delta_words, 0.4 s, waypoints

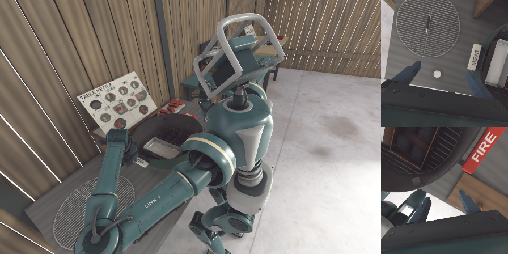R 43 627 910, -5 99 -9, -19 8 98, 68. L -319 555 459, -26 95 16, 53 0 85, 110. Base. Camera 856, -4 61 79, 100 7 0

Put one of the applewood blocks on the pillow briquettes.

R right 88 down 61 away 85 tipaway 1 cw 29 tipright 3 L right 0 tipaway 0 B500500500
